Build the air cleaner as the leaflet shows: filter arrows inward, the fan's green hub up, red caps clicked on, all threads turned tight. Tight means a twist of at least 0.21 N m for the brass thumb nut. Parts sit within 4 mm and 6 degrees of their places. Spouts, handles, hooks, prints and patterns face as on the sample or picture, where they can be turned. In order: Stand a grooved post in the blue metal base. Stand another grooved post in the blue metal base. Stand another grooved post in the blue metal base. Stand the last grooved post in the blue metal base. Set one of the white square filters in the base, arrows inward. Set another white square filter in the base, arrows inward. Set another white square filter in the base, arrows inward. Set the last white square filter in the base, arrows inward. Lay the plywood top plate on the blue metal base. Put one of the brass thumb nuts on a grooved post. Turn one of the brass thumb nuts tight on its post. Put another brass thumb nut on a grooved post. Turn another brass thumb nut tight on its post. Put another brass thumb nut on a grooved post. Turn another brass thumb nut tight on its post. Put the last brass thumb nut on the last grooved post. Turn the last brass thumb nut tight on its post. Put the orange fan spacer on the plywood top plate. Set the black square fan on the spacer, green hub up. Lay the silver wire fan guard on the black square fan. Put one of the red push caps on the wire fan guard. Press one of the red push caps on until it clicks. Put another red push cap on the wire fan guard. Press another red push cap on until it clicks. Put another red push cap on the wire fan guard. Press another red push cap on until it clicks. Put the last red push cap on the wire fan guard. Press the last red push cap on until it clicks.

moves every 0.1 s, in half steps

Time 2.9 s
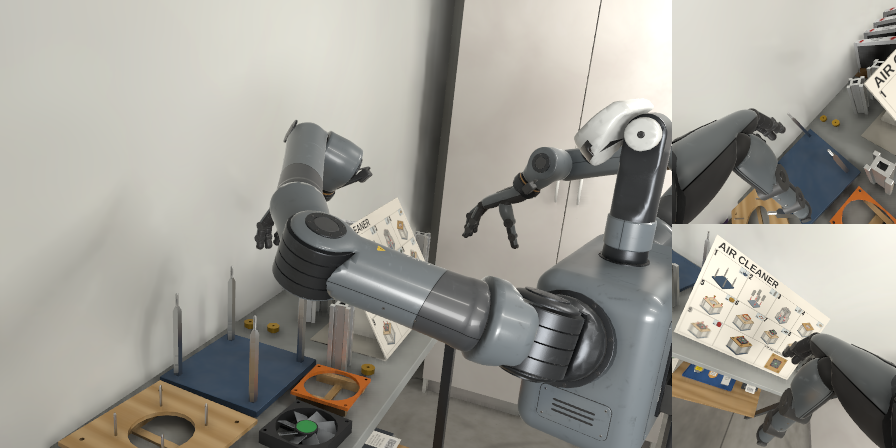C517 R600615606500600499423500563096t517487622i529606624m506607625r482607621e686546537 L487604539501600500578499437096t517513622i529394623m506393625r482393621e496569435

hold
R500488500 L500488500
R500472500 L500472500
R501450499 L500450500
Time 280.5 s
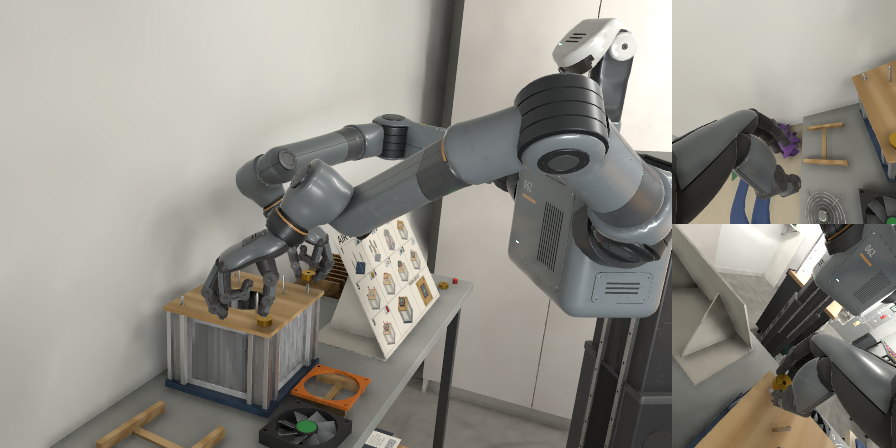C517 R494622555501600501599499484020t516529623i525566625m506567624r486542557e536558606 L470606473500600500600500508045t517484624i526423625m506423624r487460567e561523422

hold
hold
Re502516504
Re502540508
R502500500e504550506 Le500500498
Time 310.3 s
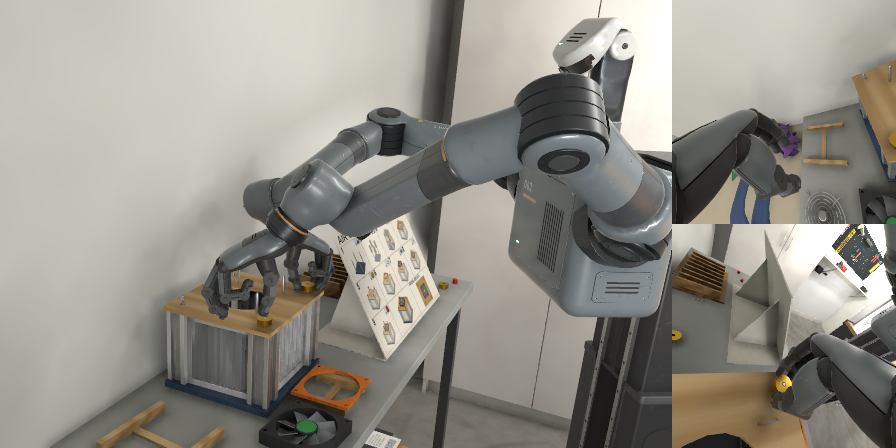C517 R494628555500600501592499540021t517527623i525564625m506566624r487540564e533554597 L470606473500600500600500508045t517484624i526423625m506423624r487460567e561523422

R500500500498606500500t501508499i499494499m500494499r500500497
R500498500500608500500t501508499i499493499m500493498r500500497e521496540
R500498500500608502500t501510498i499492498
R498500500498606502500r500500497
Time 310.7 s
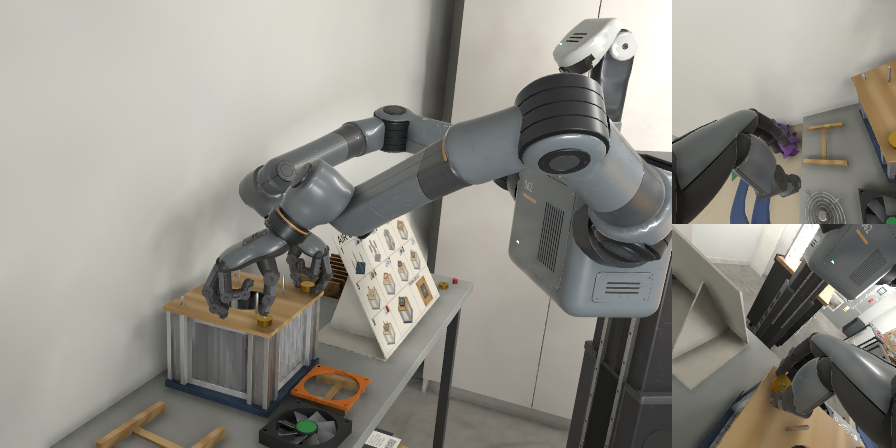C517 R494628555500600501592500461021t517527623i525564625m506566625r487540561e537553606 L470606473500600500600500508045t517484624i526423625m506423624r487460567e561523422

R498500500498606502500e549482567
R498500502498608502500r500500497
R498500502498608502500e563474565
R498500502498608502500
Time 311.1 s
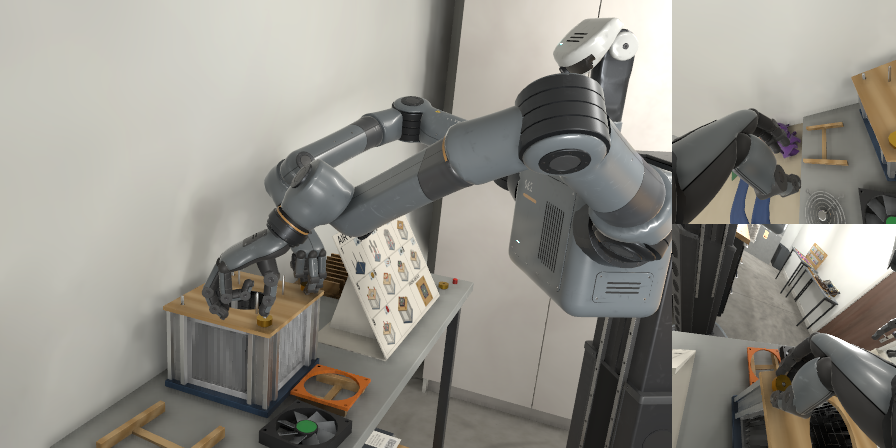C517 R495628554501600501536501407021t517527623i525564625m506566625r487540558e548549620 L470606473500600500600500508045t517484624i526423625m506423624r487460567e561523422

R496500502500604502500r500501499
R496500504500598502500e561462537
R498500504498580502500
R498500504498542502500r500501499 L498502502
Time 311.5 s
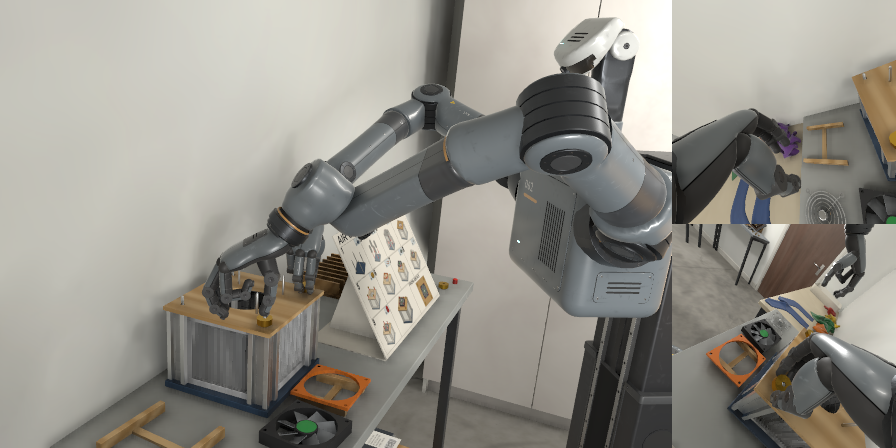C517 R495628554501600500472501404021t517527623i525564625m506566625r487541557e560542628 L470606472500600500600500508045t517484624i526423625m506423624r487460567e561523422

R498500504500512502500
hold
hold
R498498504500498502500t500506499i500495499m500496499r500501500
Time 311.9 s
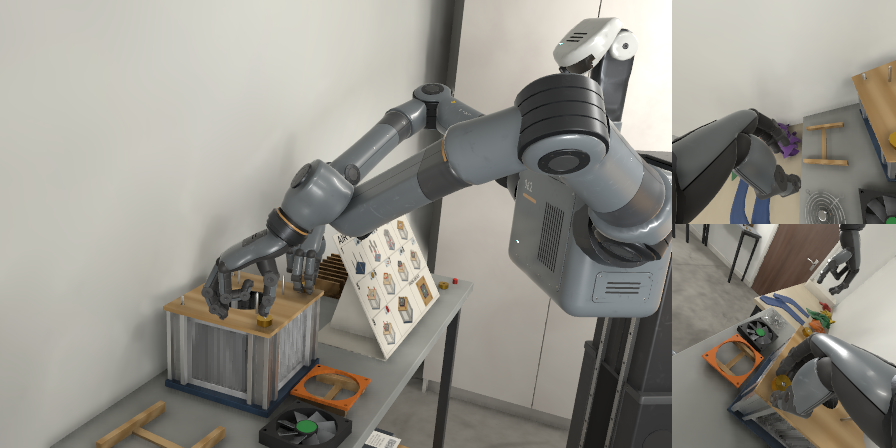C517 R495628554501600500470501405021t517527623i525564625m506566625r487542557e561542628 L470606473500600500600500508045t517484624i526423625m506423624r487460567e561523422

R498498504500488502500t500501500i500499500m500499500r500500501
R496498506502456502500t500499500i500501500m500501500r500499500
R496496504502420500500t500498500i500501500m500501500r500499500
R498496502500398500500t500498499i500501499m500502499 L498500500
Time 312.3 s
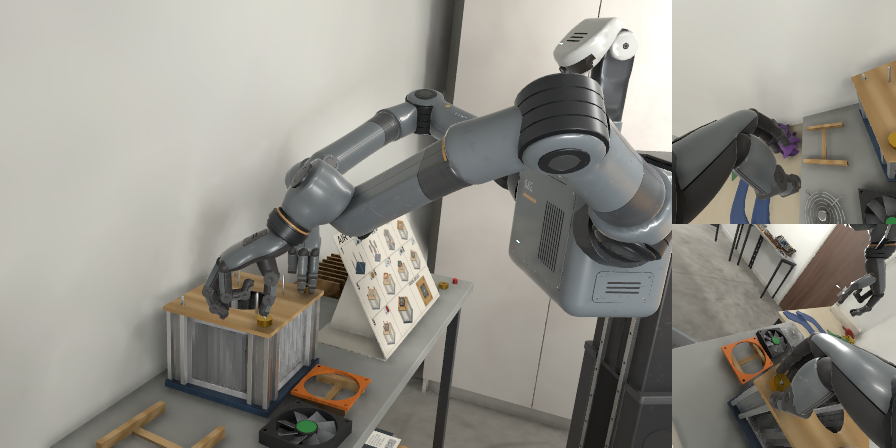C517 R494627555500600501510501400025t517526624i525568626m506567625r487541557e557545626 L470606473500600500600500508045t517484624i526423625m506423624r487460567e561523422

R500498500500392500500t500497500i500500499m500503500
R502498500500390500500t500496500i500504499m500505500r500500503e433528441
R502498500500390500500m500504500r500499505
R500498500502392500500r500499507e441520431
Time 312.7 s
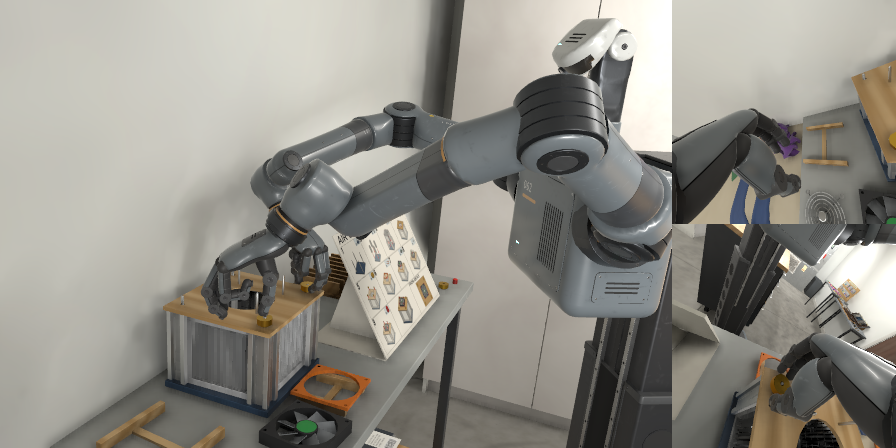C517 R494627555500600499579500439033t517522623i526572625m506572625r487541560e543552615 L470606473500600500600500508045t517484624i526423625m506423624r487460567e561523422

R500502500502392498500i500501500r500499506e449512429
R500502498502390500500r500500505e457502431
R500502498502390500500i500499500
R500500498502392500500e479500456
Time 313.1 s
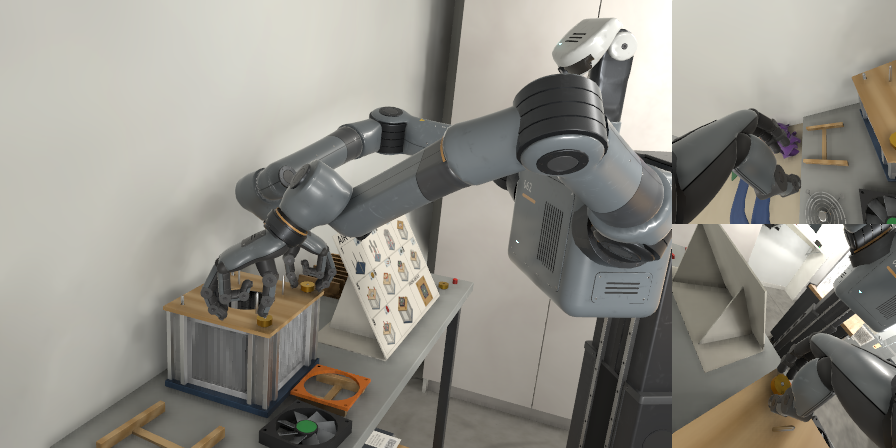C517 R494627554501600499599499515034t517522623i526572625m506572625r487540566e534553601 L470606473500600500600500508045t517484624i526423625m506423624r487460567e561523422

R502502500502392500500
R502504500502392502500e494488482
R502504500502396502500
R502502500502432500500
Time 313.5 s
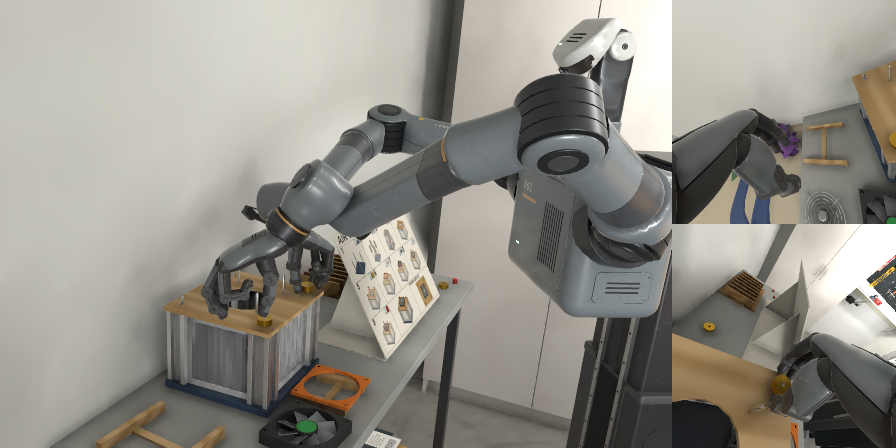C517 R494628554500600500561500579034t517522623i526572625m506572625r487540566e533552597 L470606473500600500600500508045t517484624i526423625m506423624r487460567e561523422

R500500500500474500500
hold
hold
Rt500502500i500498500m500497500
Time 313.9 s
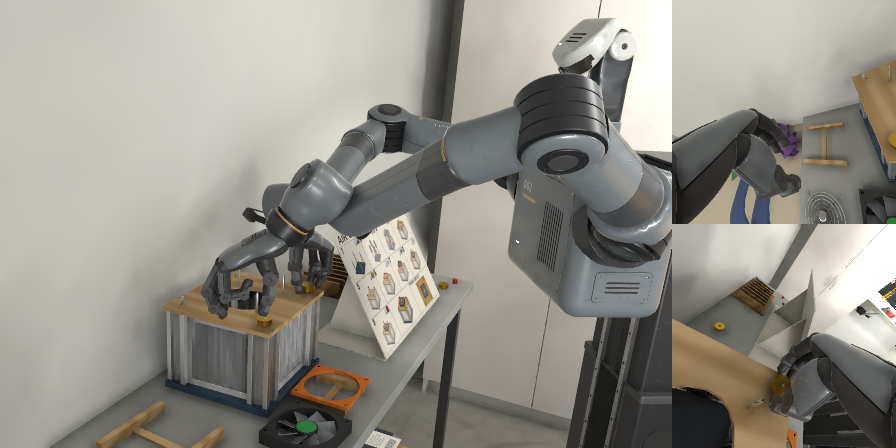C517 R494628555500600500557500582034t517522623i526572625m506572625r487540566e533552597 L470606473500600500600500508045t517484624i526423625m506423624r487460567e561523422

R502500500500502500500t500504500i500495500m500494500
hold
R500500500500502500500t499504500i500495500m500494500
Rt499504500i500495500m500494500
